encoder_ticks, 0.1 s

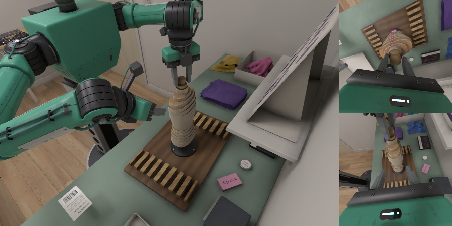R joints 79 50 -62 95 118 -75 -46, 620 -170 393, 1 74 -67, 100 0 0, 59. L joints 97 13 -78 79 94 -104 -145, 621 -10 395, 0 -1 -100, 54 84 -1, 38. Torso joints 701. Base. Camera 931 -480 776, -46 57 -69, 82 57 -7
2941,2611,1338,3123,3390,1192,1521,59,3150,2192,1161,2952,3119,870,403,38,701,0,0,2048

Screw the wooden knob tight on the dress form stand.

2942,2611,1338,3124,3390,1191,1521,59,3155,2194,1154,2954,3126,875,418,43,701,0,0,2048
